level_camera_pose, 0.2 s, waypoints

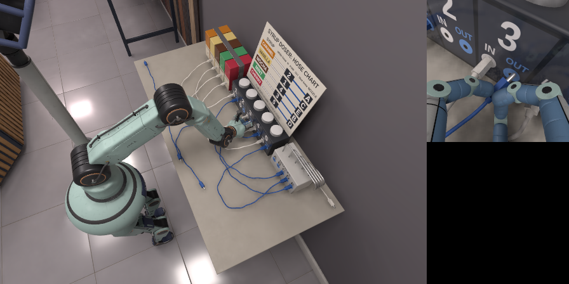R 159 1040 699, 54 53 66, 62 28 -74, 4, tips 0 -14 134, 1 1 125, -9 10 134. Base. Camera 1086, 0 87 49, 100 1 0
R540760425554553566562528426004t500500500i500500500m500500500 B500500500

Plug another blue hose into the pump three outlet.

R541760425557550565560528425000t500509495i501500503m508491493
